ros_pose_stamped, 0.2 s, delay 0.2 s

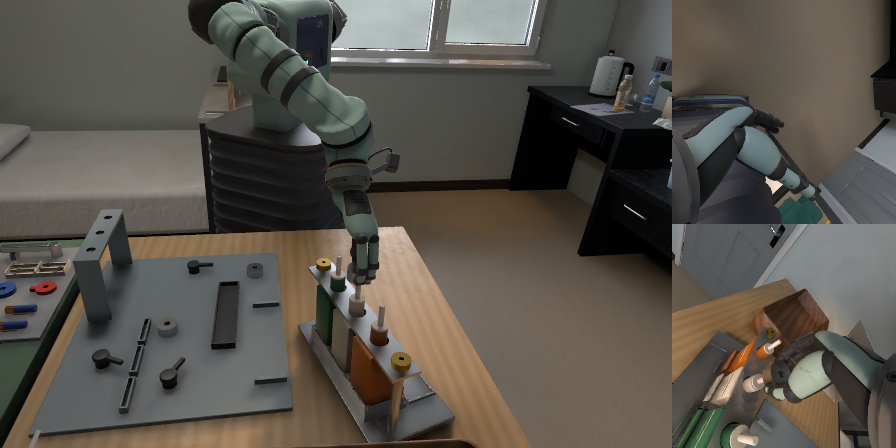R 460 -650 1088, 0 -1 -100, 55 -83 1, 26, tips 13 19 104, 20 57 105, 5 59 105. L 146 240 811, 82 -57 -10, -7 -27 96, 81, tips 13 10 103, 18 -89 104, 3 -90 105. Base. Camera 641 -1196 1469, -33 82 -47, 92 40 4
right_pose: {position: {x: 0.4602, y: -0.6498, z: 1.0875}, orientation: {x: 0.957, y: 0.289, z: -0.003, w: 0.005}}
right_gripper: {position: 0.0265}
right_thumb: {thumb_x: 0.0129, thumb_y: 0.0188, thumb_z: 0.1044}
right_index: {index_x: 0.0201, index_y: 0.0572, index_z: 0.1053}
right_middle: {middle_x: 0.0049, middle_y: 0.0586, middle_z: 0.1052}
left_pose: {position: {x: 0.1458, y: 0.2398, z: 0.8113}, orientation: {x: 0.696, y: 0.255, z: 0.386, w: 0.549}}
left_gripper: {position: 0.0806}
left_thumb: {thumb_x: 0.0127, thumb_y: 0.0103, thumb_z: 0.1033}
left_index: {index_x: 0.0178, index_y: -0.0890, index_z: 0.1043}
left_middle: {middle_x: 0.0035, middle_y: -0.0895, middle_z: 0.1052}
base: {forward: 0.0000, left: 0.0000, turn_left: 0.000}

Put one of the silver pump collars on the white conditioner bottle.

right_pose: {position: {x: 0.4600, y: -0.6498, z: 1.0665}, orientation: {x: 0.957, y: 0.289, z: -0.003, w: 0.005}}
right_gripper: {position: 0.0116}
right_thumb: {thumb_x: 0.0149, thumb_y: 0.0357, thumb_z: 0.1004}
right_index: {index_x: 0.0185, index_y: 0.0472, index_z: 0.1025}
right_middle: {middle_x: 0.0049, middle_y: 0.0523, middle_z: 0.1032}
left_pose: {position: {x: 0.1456, y: 0.2399, z: 0.8113}, orientation: {x: 0.696, y: 0.255, z: 0.386, w: 0.549}}
base: {forward: -0.0001, left: 0.0000, turn_left: 0.000}
